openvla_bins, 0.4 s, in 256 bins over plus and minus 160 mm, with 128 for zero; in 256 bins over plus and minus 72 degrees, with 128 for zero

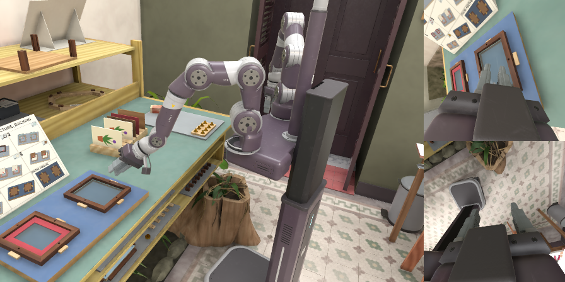R 312 -175 1710, -6 88 47, 58 -35 73, 71. L -366 109 1199, -79 55 28, 55 42 72, 20. Base. Camera 786, 6 -89 -46

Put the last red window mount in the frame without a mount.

128 128 128 128 128 128 193 142 87 211 156 118 125 53 128 128 128
